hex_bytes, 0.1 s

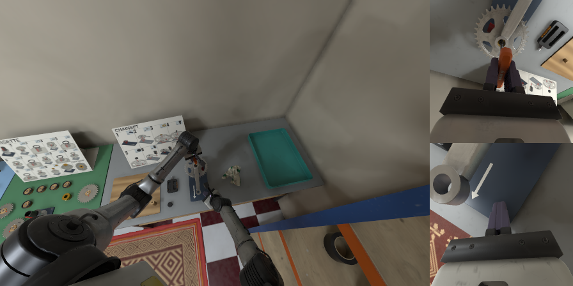R -54 915 215, -52 72 46, 66 0 75, 0. L -121 740 377, 1 100 0, -89 1 -45, 15. Base. Head 35 57. Camera 949, 0 84 54, 100 0 0

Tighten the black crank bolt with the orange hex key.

7FC804805800800800FFF8007F98018048009E5FFF800800800800800
